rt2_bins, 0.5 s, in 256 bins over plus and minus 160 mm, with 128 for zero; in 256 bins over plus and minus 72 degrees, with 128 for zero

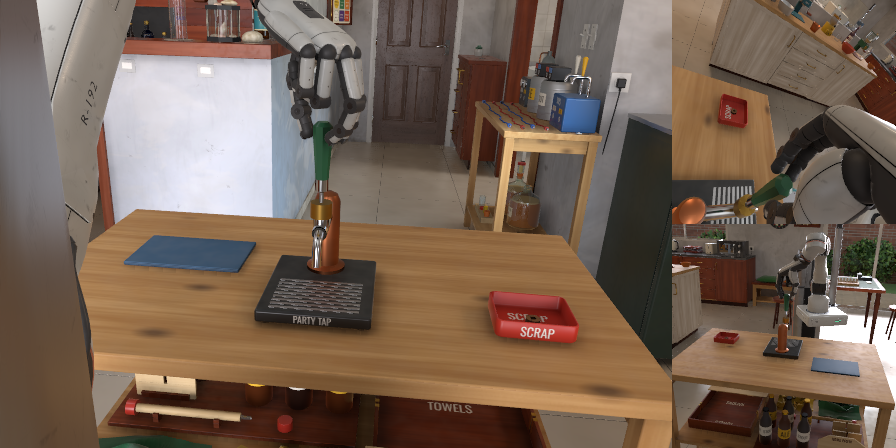R 540 -359 289, -1 0 -100, -82 -57 1, 34, tips 21 39 176, 34 95 178, 9 95 178, -14 58 86, -31 56 79. Camera -264 -118 443, 89 -30 -34, -31 -95 3

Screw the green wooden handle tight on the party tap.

0 127 130 128 128 127 201 192 128 128 128 128 128 128 128 128 128 128 128 130 128 128 132
